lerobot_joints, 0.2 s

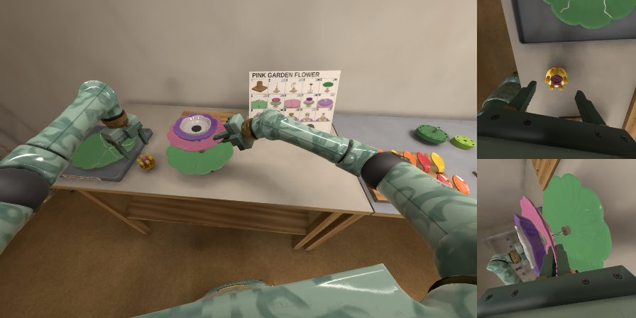R joints 62 32 -65 93 86 -44 86, 569 -9 165, 40 77 -51, -23 -45 -86, 4. L joints 73 26 -51 52 98 -121 117, 615 300 118, 1 -1 -100, 87 -50 2, 76. Torso joints 367. Base. Camera 134 -12 550, 65 -11 -76, -16 -99 0
{"right_j1.pos": 61.9, "right_j2.pos": 32.0, "right_j3.pos": -65.0, "right_j4.pos": 93.4, "right_j5.pos": 86.5, "right_j6.pos": -44.0, "right_j7.pos": 86.2, "right_grip.pos": 4, "left_j1.pos": 72.8, "left_j2.pos": 26.2, "left_j3.pos": -50.6, "left_j4.pos": 52.3, "left_j5.pos": 97.8, "left_j6.pos": -120.6, "left_j7.pos": 117.5, "left_grip.pos": 69, "t1.pos": 367.0, "forward.pos": 0.0, "left.pos": 0.0, "turn_left.pos": 0.0}

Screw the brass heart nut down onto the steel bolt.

{"right_j1.pos": 60.3, "right_j2.pos": 32.5, "right_j3.pos": -64.2, "right_j4.pos": 93.9, "right_j5.pos": 86.7, "right_j6.pos": -41.6, "right_j7.pos": 83.9, "right_grip.pos": 0, "left_j1.pos": 72.7, "left_j2.pos": 26.4, "left_j3.pos": -50.6, "left_j4.pos": 52.6, "left_j5.pos": 97.9, "left_j6.pos": -120.6, "left_j7.pos": 117.7, "left_grip.pos": 69, "t1.pos": 367.2, "forward.pos": 0.1, "left.pos": 0.1, "turn_left.pos": 0.0}
